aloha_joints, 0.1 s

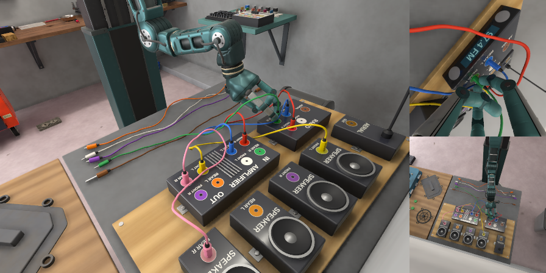R joints -11 7 96 2 -91 -8, 538 114 71, 74 27 -62, 59 21 78, 19, tips 0 30 106, 10 6 152, -11 6 151. Torso joints 747. Base. Camera 851 -366 436, -63 48 -61, 65 76 -8
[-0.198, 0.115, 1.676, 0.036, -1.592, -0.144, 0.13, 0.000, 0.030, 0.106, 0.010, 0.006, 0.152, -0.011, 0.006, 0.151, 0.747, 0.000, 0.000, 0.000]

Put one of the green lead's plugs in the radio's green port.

[-0.198, 0.120, 1.666, 0.036, -1.592, -0.144, 0.13, 0.000, 0.029, 0.106, 0.016, 0.009, 0.152, -0.017, 0.009, 0.152, 0.747, 0.000, 0.000, 0.000]
